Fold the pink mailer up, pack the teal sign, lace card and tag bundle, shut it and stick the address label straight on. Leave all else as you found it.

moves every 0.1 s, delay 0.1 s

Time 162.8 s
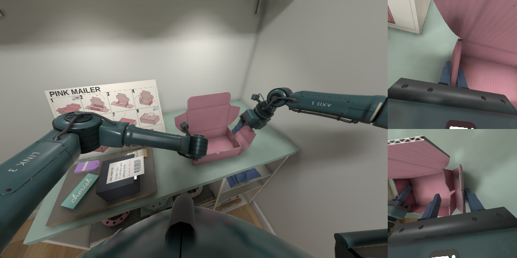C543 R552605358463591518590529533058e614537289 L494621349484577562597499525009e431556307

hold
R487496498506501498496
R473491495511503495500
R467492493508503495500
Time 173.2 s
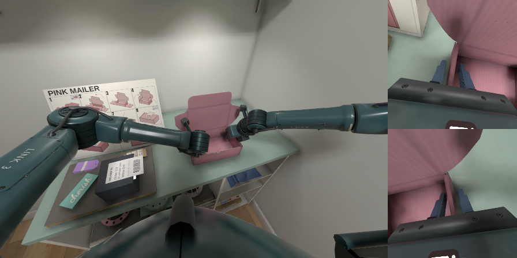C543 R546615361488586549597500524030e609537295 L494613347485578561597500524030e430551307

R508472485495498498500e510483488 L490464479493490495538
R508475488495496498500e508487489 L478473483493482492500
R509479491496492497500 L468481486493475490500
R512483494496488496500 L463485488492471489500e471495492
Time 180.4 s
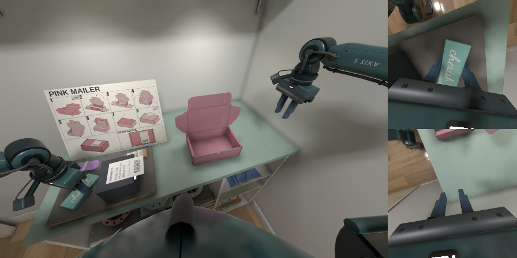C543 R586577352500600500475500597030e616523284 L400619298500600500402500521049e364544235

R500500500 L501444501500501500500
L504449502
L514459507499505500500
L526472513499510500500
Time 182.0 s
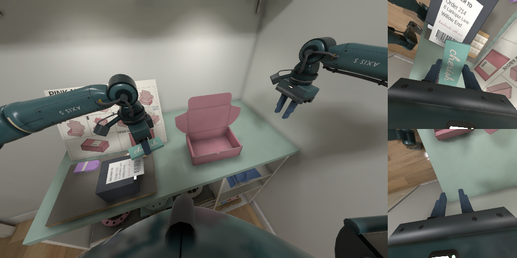C543 R586577353500600500475500597030e616523284 L462592326499600499451500587049e398545295

L552504520501511500500
L552505519501509499500
L552504518501508499500
L551505518501508500500
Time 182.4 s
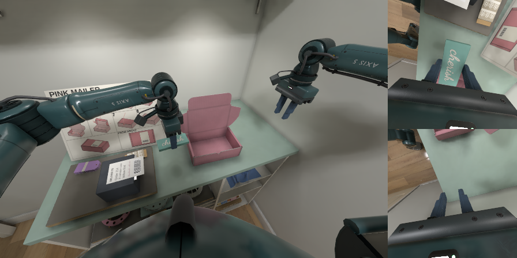C543 R586578353500600500475500597030e616523284 L482593333499600499464500593049e413546304

L552506518501507500500
L551507518500506499500
L551510517
L548512515501501500500
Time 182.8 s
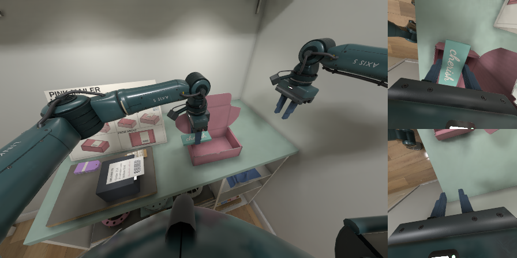C543 R586578353500600500475500597030e616523284 L504596340499600499474501597049e436546309

L538510511
L526507508
L512504505501500499500
L503502502
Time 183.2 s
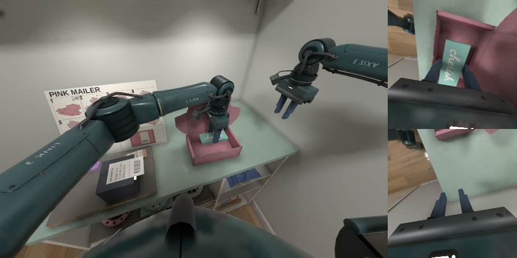C543 R586578353500600500475500597030e616523284 L521600345499600499475500597049e456546307

hold
hold
hold
L500500500
L500510500
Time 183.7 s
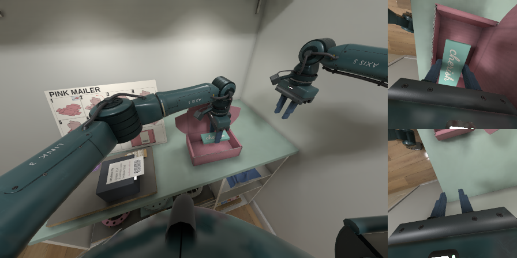C543 R586578353500600500475500597030e616523284 L522601345500600500476500597049e457547307

L500528499
L500542499
L499545499
L500538499
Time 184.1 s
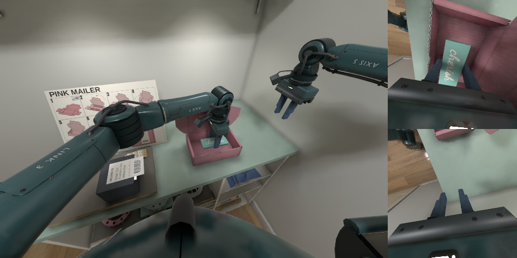C543 R586578353500600500475500597030e616523284 L522611345500600500475500597049e458552306

L500526499
L500514499500500500514
hold
hold
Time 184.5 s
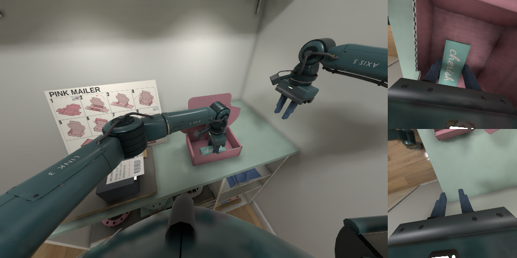C543 R586578353500600500475500597030e616523284 L522623345500600500475500597049e459558305

hold
L500500500
hold
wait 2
L500477500
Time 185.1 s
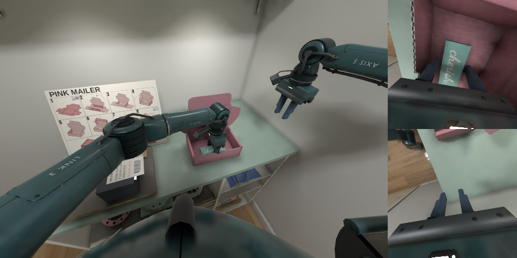C543 R586578353500600500475500597030e616523284 L522624345500600500475500597063e459558305

L499455500
L494448499
L487455497
L474466494
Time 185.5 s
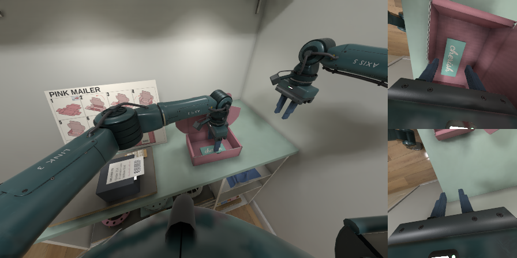C543 R586578353500600500475500597030e616523284 L521609345500600500475500597063e455551307

L462474490500501500540
L453482487500503500540
L449487485499505500540
L449493483499507500536
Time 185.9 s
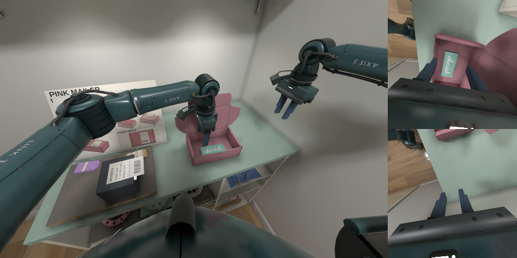C543 R586578353500600500475500597030e616523284 L506596341500600501477499597074e438545309

L449495482499510500500
L448496482499511501500
L448496482499511501500
L450497483499512500500
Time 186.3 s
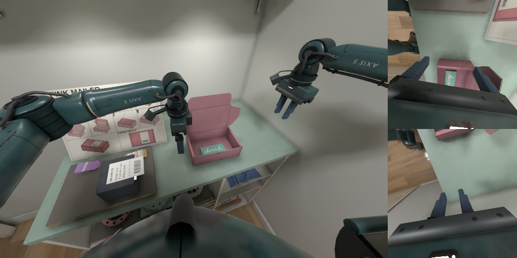C543 R586578353500600500475500597030e616523284 L484593334500600501490499600110e415544304

L452497486499515500500
L458498493499520501500
L465499499499525501500
L471501503499529500500
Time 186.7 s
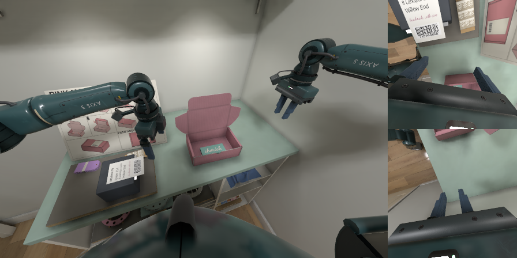C543 R586578353500600500475500597030e616523284 L462592329500600501518499598110e394544293

L473501506499531500500
L473501507499532501500
L473501508499532501500
L474501507499532500500
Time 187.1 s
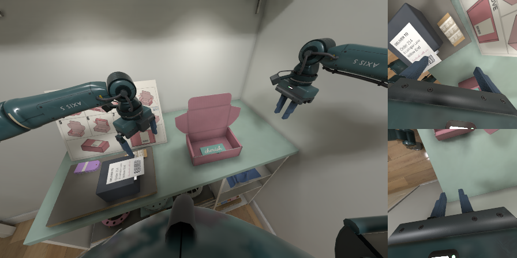C543 R586578353500600500475500597030e616523284 L452592331500600500555500584110e389544289

L475501507500532500500
L477505506500529500500
L480509506500524500500
L486513504500517500500
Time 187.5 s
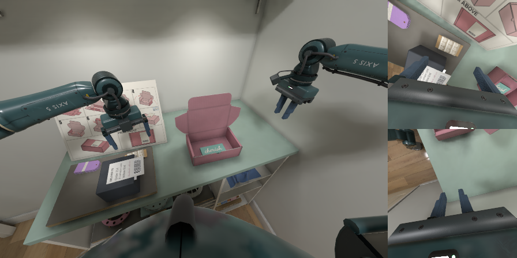C543 R586578353500600500475500597030e616523284 L441593334500600500586500551110e384544284

L493514502500509501500
L497509501
L500502500500501500500
L500500500
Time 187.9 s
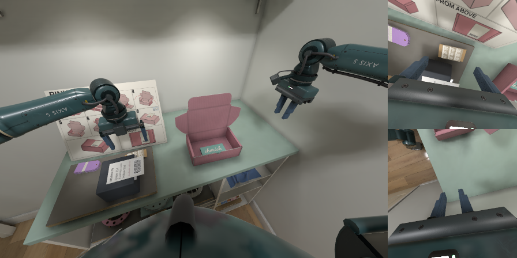C543 R586578353500600500475500597030e616523284 L437598335500600500593500536110e383546283

hold
L500504500
L500523501500499500500
L499543502500498500500
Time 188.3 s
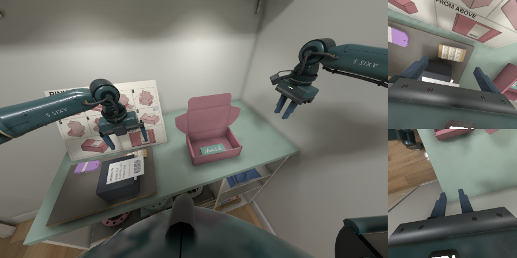C543 R586578353500600500475500597030e616523284 L437599335500600500593500536110e383548283

L499546501
L500536500
L500524500
L500515500
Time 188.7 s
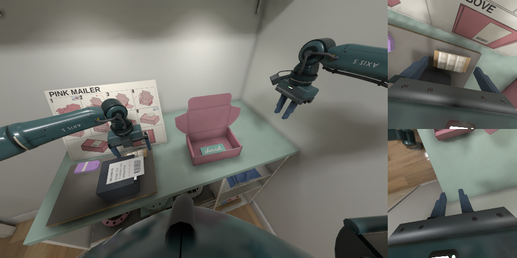C543 R586578353500600500475500597030e616523284 L437615335500600499593500537110e384553282

L500507500
hold
L500500500
L500500500500500500497
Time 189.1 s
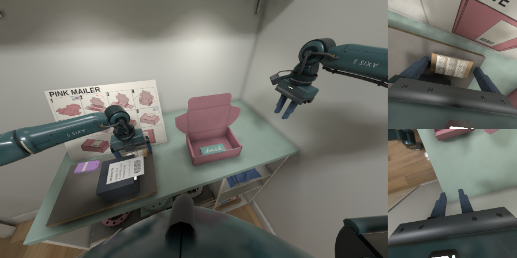C543 R586578353500600500475500597030e616523284 L437620336500600500593500537110e384555282

hold
L500500500500500500497
hold
L500500500500500500497
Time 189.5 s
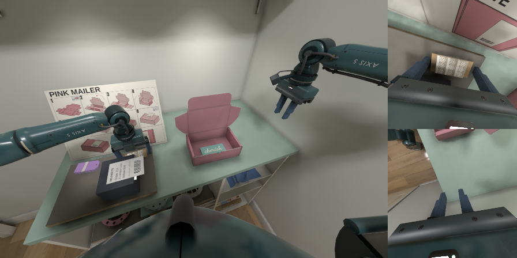C543 R586578353500600500475500597030e616523284 L437620335500600500593500537104e384555282

hold
L500500500500500500497
hold
L500500500500500500497
